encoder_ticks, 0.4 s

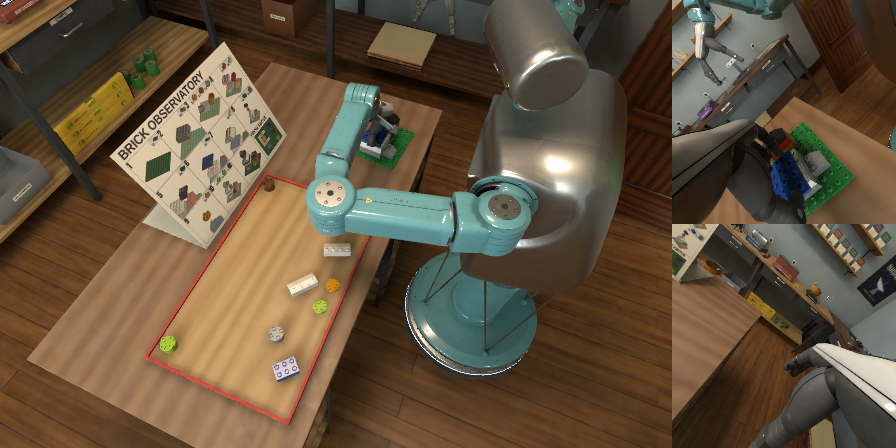R joints 128 98 -76 131 -95 92 -137, 419 -420 205, 0 0 -100, 98 -20 0, 96, tips 15 -12 123, 21 106 124, 4 106 125. L joints 104 20 -84 106 94 -59 -9, 442 -60 76, 0 0 -100, 7 100 0, 35, tips 15 -12 114, 15 -80 114, 6 -45 63. Torso joints 144. Base. Camera 229 743 888, 21 -51 -83, -92 -40 1
3505,3164,1184,3539,970,3089,484,96,15,-12,123,21,106,124,4,106,125,3231,2278,1088,3259,3120,1382,1943,35,15,-12,114,15,-80,114,6,-45,63,144,0,0,2048

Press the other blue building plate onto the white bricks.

3505,3165,1184,3539,970,3088,483,96,15,-12,123,21,106,124,4,106,125,3215,2245,1077,3242,3102,1392,1939,20,13,-18,113,16,-74,112,6,-45,63,143,0,0,2048
